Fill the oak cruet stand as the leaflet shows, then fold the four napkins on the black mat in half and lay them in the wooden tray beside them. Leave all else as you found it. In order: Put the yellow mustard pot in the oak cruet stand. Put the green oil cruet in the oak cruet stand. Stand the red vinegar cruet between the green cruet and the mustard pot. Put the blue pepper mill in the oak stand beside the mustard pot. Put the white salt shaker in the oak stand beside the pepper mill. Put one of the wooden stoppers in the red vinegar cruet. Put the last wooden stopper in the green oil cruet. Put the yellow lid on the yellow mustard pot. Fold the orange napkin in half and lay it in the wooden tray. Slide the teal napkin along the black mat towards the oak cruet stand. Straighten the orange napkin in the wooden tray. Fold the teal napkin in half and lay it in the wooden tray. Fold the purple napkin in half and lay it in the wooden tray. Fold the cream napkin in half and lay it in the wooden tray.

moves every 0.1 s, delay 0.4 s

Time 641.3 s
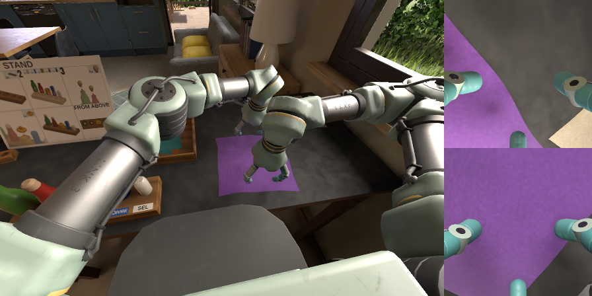C548 R530608323499599512507512401076t500454647i540523646m460523646e599546323 L525607375498594534493465594075t500545647i540477647m460477646e470543313 E490548

R500507499 L499507498
R500506499 L499506498
L499503499
R499502499 L499501499
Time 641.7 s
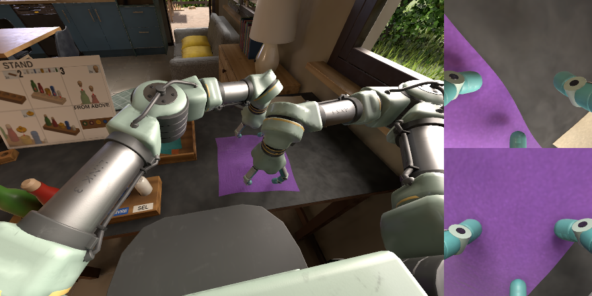C548 R530611323499599512507512401076t500454647i540523646m460523646e599548323 L525610375498594535493465594075t500545647i540477647m460477646e470545313 E490548

L499501499
Ri500500501
Rm499501501
hold
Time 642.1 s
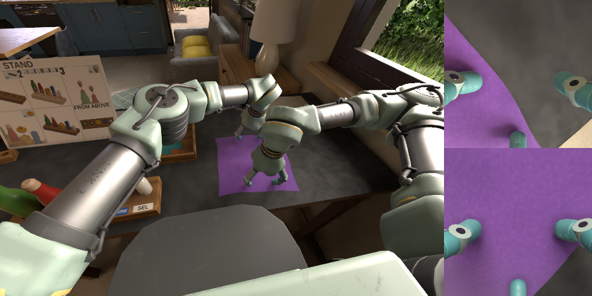C548 R530613323499599512507512401076t500454647i540523646m460523646e599549323 L525611375498594535494465594075t500545647i540477646m460477646e470546313 E490548

Lm500499501
Ri499501501
Rt500508500i492496500m507496500 Lt500491499i493504500m507504500
R500502498501500500500t500512500i489494500m510494500 L499501499500500500500t500488500i489505500m511506500
Rt500512500 L499501498t500488500i489505500
R500502498i500501500m511494500 Lt500495500i490505500m510505500
R499502498t500505500m505498500 L499500497t500495500i495502500m505502500
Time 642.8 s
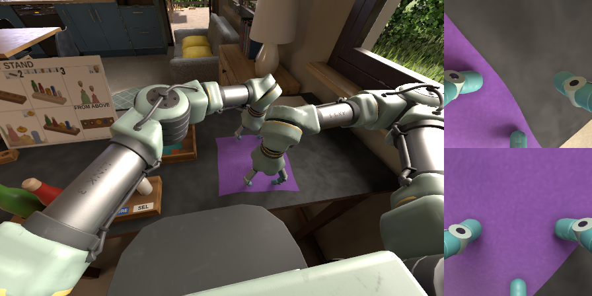C548 R530613324499599511507511401075t500455647i540523646m461522646e599549324 L526612376498594534494466594074t500544647i539478647m461478647e471546314 E490548

Rt500504500m505498500 Li496502500m504502500
R499502497t500501500i498500500m501500500 L499500497t500495499i496502499m504502499
R500502496t500503499i493497500m506497499 L499500497t500492498i491505497m510505497
R500502496t500507498i487495498m511494497 L499500496t500489496i486508495m514507495
